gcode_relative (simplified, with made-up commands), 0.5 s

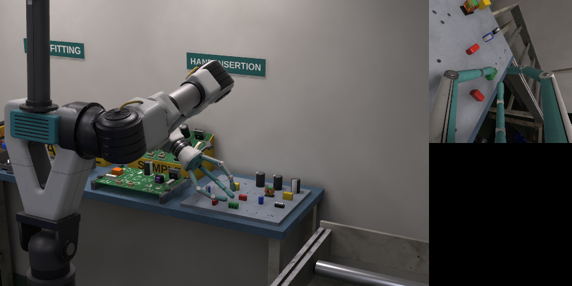R 543 -243 856, -15 -86 -49, -85 -14 50, 30, tips 0 -22 200, 19 11 200, -18 10 199. Base. Camera -1133 -1052 1604, 85 43 -30, 46 -89 0

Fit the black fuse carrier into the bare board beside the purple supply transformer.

G91 G1 X6.8 Y-10.6 Z2.5 A3.6 B-1.8 C-0.8 S30.4
